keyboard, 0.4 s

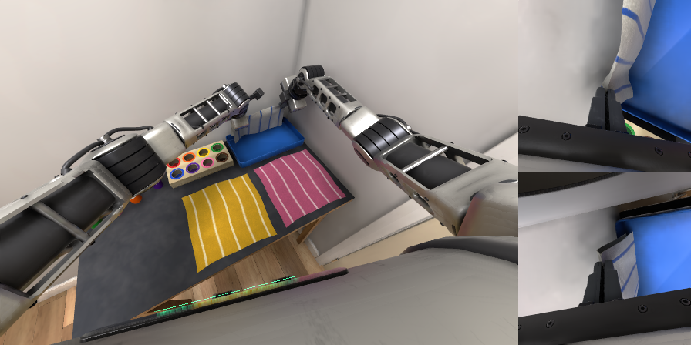R 96 419 632, -26 79 55, 35 61 -71, 2. L -86 420 543, -11 78 62, 34 62 -71, 2. Base. Head -12 55. Camera 1313, 0 82 57, 100 0 0

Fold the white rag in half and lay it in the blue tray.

R> x2 L> x2
